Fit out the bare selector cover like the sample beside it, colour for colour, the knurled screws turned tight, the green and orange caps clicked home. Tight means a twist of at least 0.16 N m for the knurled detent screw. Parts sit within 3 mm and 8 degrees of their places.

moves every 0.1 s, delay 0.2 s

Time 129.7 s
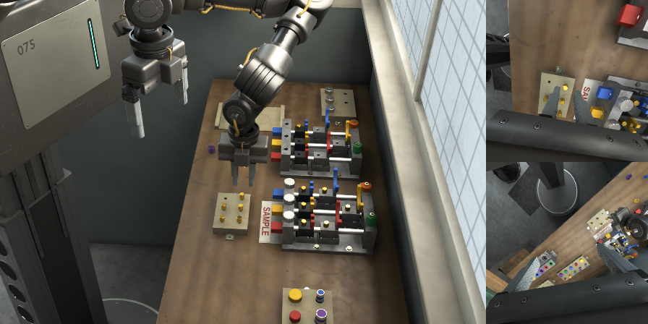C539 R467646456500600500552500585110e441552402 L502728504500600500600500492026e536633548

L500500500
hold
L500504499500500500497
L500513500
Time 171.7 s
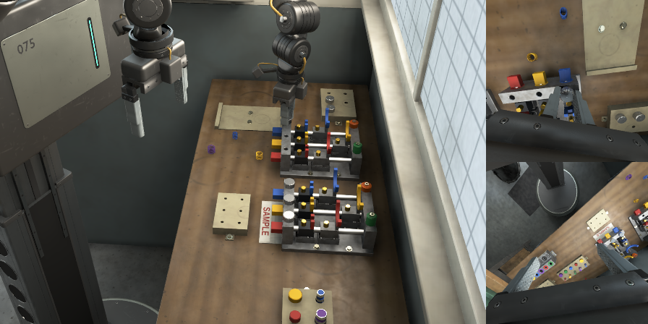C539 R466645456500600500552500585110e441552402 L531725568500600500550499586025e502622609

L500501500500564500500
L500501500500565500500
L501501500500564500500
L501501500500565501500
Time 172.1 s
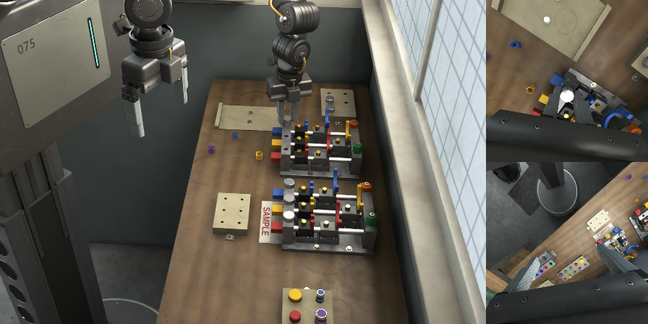C539 R467645456500600500552500585110e441552402 L531725568501600500596499527025e502622609

L501501500500564500500
L501501500501564500500
L501501500501564500500
L501501500500564500500
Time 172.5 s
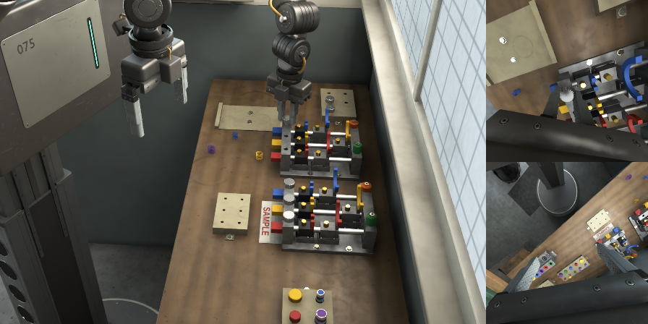C539 R466645456500600500552500585110e441552402 L531725568501600500575499434025e502622609

L501501500500564500500
L501501500500563500500
L501501500500564501500
L501501500501563500500
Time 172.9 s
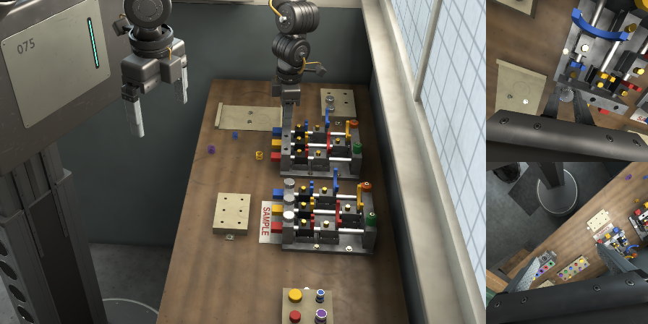C539 R466645456500600500552500585110e441552402 L531725568501600500496500400025e502622609

L501501500500564500500
L501501500500564500500
L501501500500564500500
L501501500500564500500
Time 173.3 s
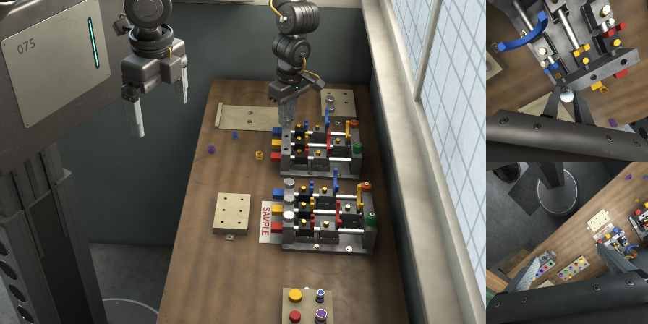C539 R466645456500600500552500585110e441552402 L531725568500600500427500431025e502622609

L501501500500564500500
L501501500500563500500
L501501500500559500500e503499499
L501501500501539500500
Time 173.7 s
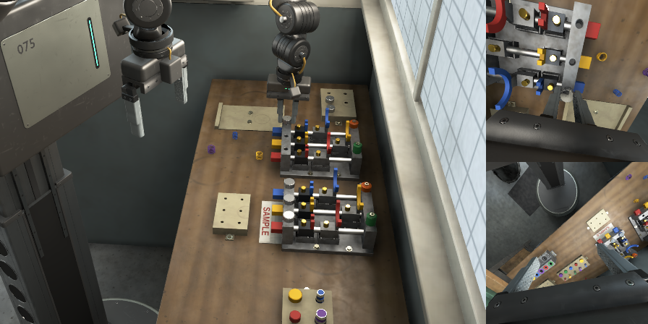C539 R466645456500600500552500585110e441552402 L531725568501600500403501523025e502622609

L501501500501517500500
hold
hold
L500501500500500500510
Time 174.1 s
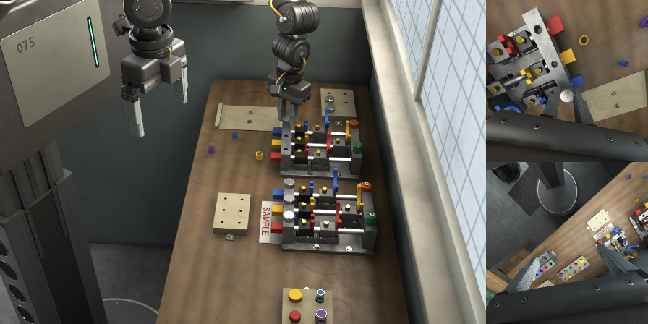C539 R466645456500600500552500585110e442552402 L531725568501600500423500564025e502622609

L500501500500500500508
hold
hold
L500500500500496500500
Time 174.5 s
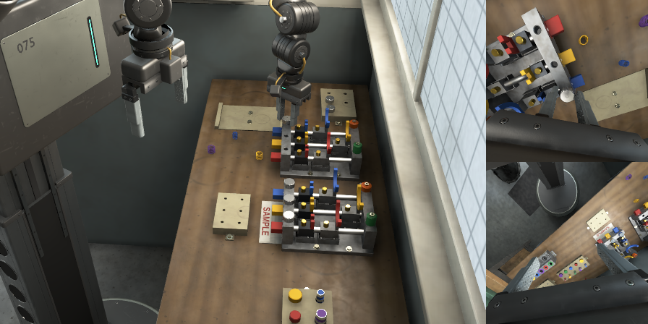C539 R467645456500600500552500585110e442552402 L531725568501600500423501564033e502622609

L500499500500477500500
L499499499500456500500
L499499499500443500500
L500500500500441500500
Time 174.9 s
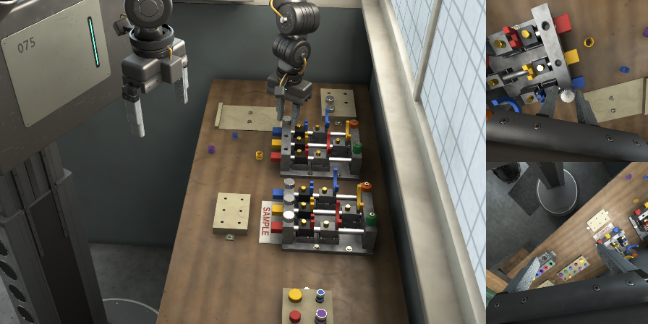C539 R467645456500600500552500585110e442552402 L531725568501600500412500548033e502622609

L500500500500441500500
L500500500500440500500
L500499499500440499500
L500499500500441499500
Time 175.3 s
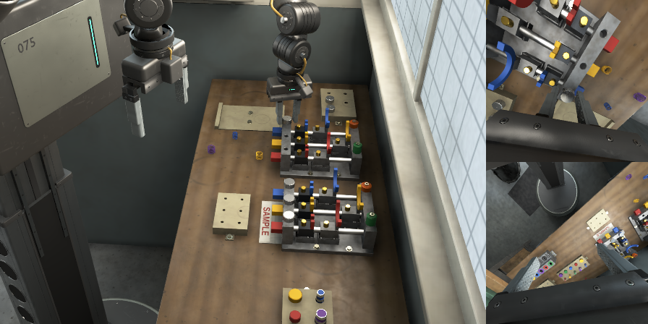C539 R467645456500600500552500585110e442552402 L531725568500600500405500468033e502622609

L500499500500441500500
L500500500500441500500
L500500500500441500500
L500500500500441500500
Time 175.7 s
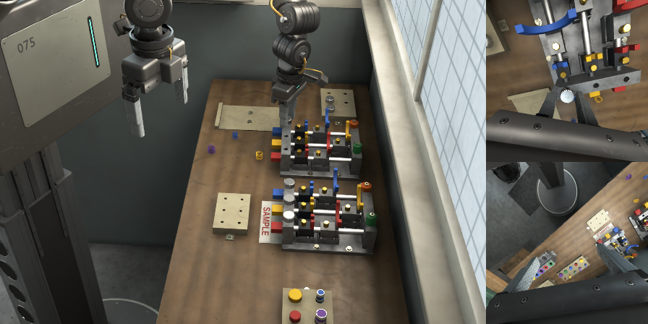C539 R467645456500600500552500585110e442552402 L531725568500600500460500409033e502622609

L499499500500440500500
L499499499501440500500
L500499500501441500500
L500500500500441500500
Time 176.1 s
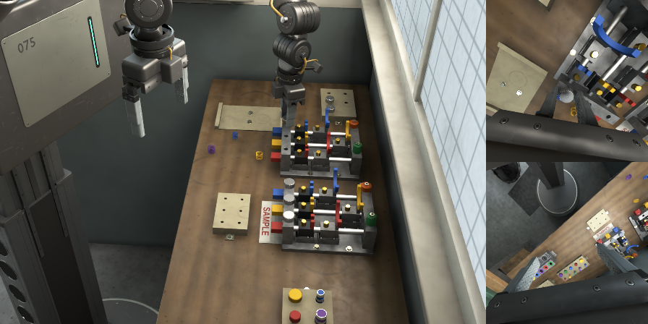C539 R467645456500600500552500585110e442552402 L531725568500600500540500408033e502622609

L500500500500441499500
L499500500500441499500
L499499500500441500500
L500499500500441500500
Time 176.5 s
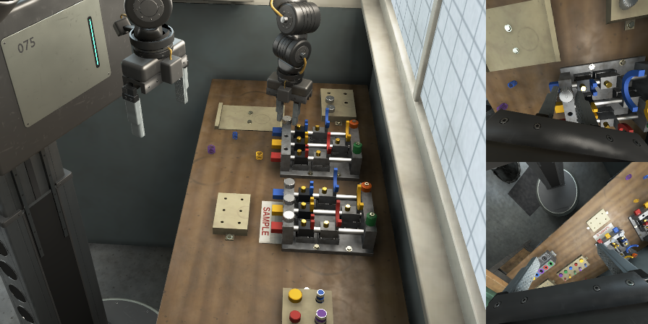C539 R467645456500600500552500585110e442552402 L531725568500600500591500458033e502622609

L500500499500441500500
L500500499500441500500
L500499499500441500500
L500499500500441500500
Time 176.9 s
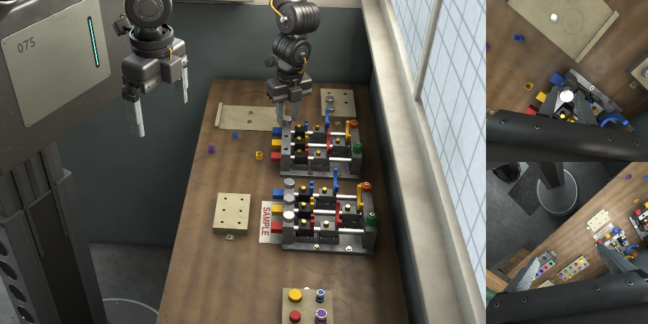C539 R467645456500600500552500585110e442552402 L531725568501600500593499538033e502622609

L499500500500440500500
L499500500500441500500
L500499500500440500500
L500499500500444500467
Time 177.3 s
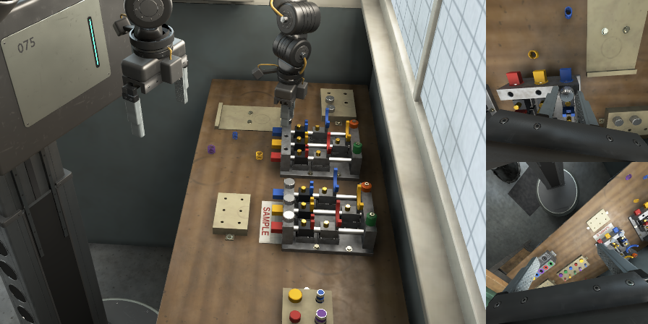C539 R467645456500600500552500585110e442552402 L531725568500600500525500597033e502623609

L500500500501463500500
hold
hold
L500500499500504500500
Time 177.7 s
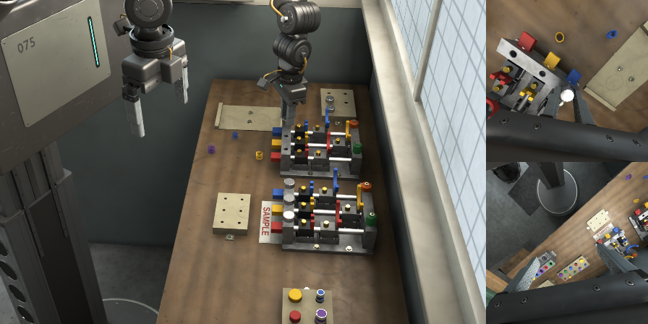C539 R467645456500600500552500585110e442552402 L531725568500600500464500593025e502623609

L500500499500523500500
L500500499500544500500
L500500500500556500500
L500500500500559500500e501498500
